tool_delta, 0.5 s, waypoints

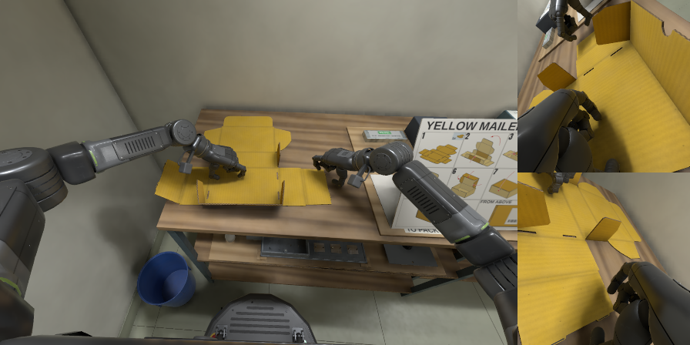R 217 559 425, -7 99 9, -66 -11 74, 31, tips 16 15 107, 16 78 108, 6 44 74, -10 40 66, -22 39 60. L -101 574 432, 2 100 1, -99 2 -11, 38, tips 15 -11 113, 15 -84 116, 6 -44 74, -10 -40 66, -22 -39 60. Base. Head 2 50. Camera 1401, 0 78 62, 100 0 0

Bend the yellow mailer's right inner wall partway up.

R500502506500500500499t500500499i500500500m500500500r500500500l501500500 L504501519497501501508t496501502i500487502m500500500r500500500l501500500 B500500500
